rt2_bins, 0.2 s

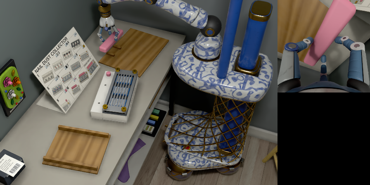R 640 12 142, -9 0 -100, 99 -9 -9, 67, tips 0 -41 149, 37 20 146, -36 20 146. Base. Camera -219 1584 1462, 28 -65 -71, -92 -39 -1

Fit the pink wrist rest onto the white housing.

0 110 164 135 129 128 135 161 128 128 128 128 128 128 128 128 128 128 128 128
